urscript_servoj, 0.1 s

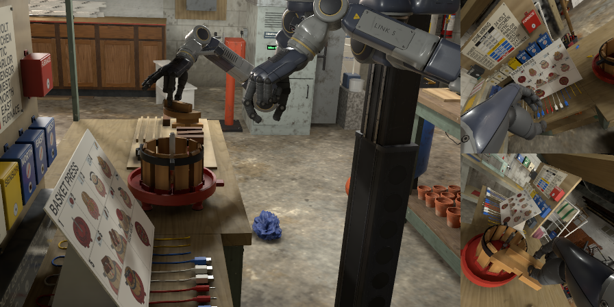R joints 66 33 -47 105 68 -87 -39, 471 -244 248, 18 20 -96, 69 67 27, 0, tips 23 41 124, 23 68 128, 5 41 64, -18 145 97, -38 123 85. L joints 93 87 -68 130 80 -80 37, 371 298 351, 0 0 -100, -100 1 0, 28, tips 15 -26 125, 24 -69 125, 6 -68 125, -9 -40 66, -21 -39 60. Torso joints 729. Base. Camera 725 1230 621, -27 -90 -34, -96 27 4
servoj([1.1574, 0.5817, -0.8248, 1.8268, 1.1870, -1.5116, -0.6777]) # right
rq_move(255) # right
set_thumb([0.023, 0.041, 0.124]) # right
set_index([0.023, 0.068, 0.128]) # right
set_middle([0.005, 0.041, 0.064]) # right
set_ring([-0.018, 0.145, 0.097]) # right
set_little([-0.038, 0.123, 0.085]) # right
servoj([1.6158, 1.5123, -1.1783, 2.2741, 1.3927, -1.3927, 0.6446]) # left
rq_move(181) # left
set_thumb([0.015, -0.026, 0.125]) # left
set_index([0.024, -0.069, 0.125]) # left
set_middle([0.006, -0.068, 0.125]) # left
set_ring([-0.009, -0.040, 0.066]) # left
set_little([-0.021, -0.039, 0.060]) # left
set_torso([0.729])
set_base([0.000, 0.000, 0.0000])

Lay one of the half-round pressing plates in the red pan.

servoj([1.0298, 0.6547, -0.8296, 1.7450, 1.2681, -1.4978, -0.7237]) # right
set_thumb([0.024, 0.059, 0.116]) # right
set_index([0.021, 0.051, 0.124]) # right
set_ring([-0.018, 0.144, 0.098]) # right
set_middle([0.006, -0.067, 0.125]) # left
set_ring([-0.010, -0.040, 0.065]) # left
set_base([0.000, 0.000, 0.0002])
